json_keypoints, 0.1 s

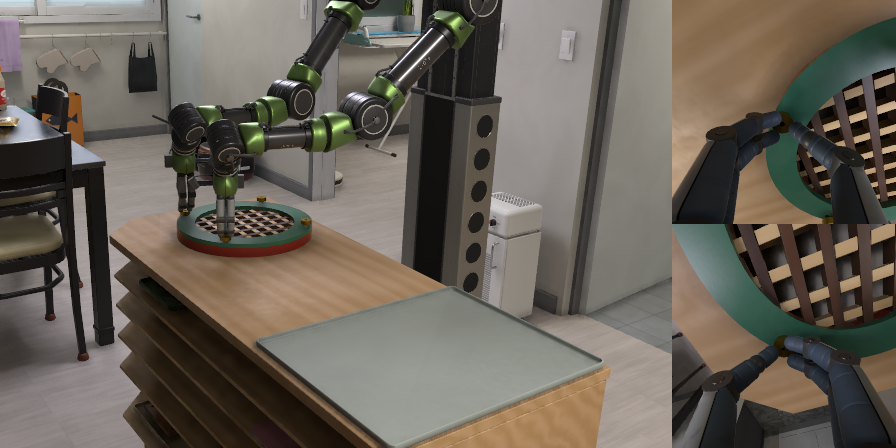R 642 -172 902, 1 2 -100, 26 96 2, 7, tips 0 -15 146, 12 9 145, -12 10 145. L 645 51 903, 1 1 -100, -49 -87 -2, 8, tips 0 14 146, 12 -11 146, -12 -11 146. Base. Camera 1510 1632 1527, -57 -76 -32, -81 59 3
{"right": {"points": [640.1, -174.5, 1022.2, 638.0, -185.2, 901.9, 645.2, -158.9, 902.5], "thumb": [0.0, -14.6, 145.5], "index": [11.5, 9.4, 145.1], "middle": [-11.5, 10.2, 145.3]}, "left": {"points": [643.5, 49.2, 1022.7, 638.1, 38.3, 902.5, 652.1, 62.9, 903.0], "thumb": [0.0, 14.1, 145.7], "index": [11.5, -11.5, 145.8], "middle": [-11.5, -11.4, 145.7]}, "base": [0.0, 0.0, 0.000]}

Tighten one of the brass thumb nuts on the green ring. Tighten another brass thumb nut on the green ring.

{"right": {"points": [642.2, -175.0, 1023.2, 642.4, -191.1, 903.1, 643.4, -156.9, 903.4], "thumb": [0.0, -13.8, 145.7], "index": [11.5, 19.4, 149.1], "middle": [-11.5, 15.5, 148.9]}, "left": {"points": [646.4, 48.3, 1025.2, 641.8, 32.6, 905.3, 651.4, 63.6, 905.2], "thumb": [0.0, 14.6, 145.7], "index": [11.5, -14.5, 148.2], "middle": [-11.5, -17.3, 148.7]}, "base": [0.2, 0.0, 0.000]}
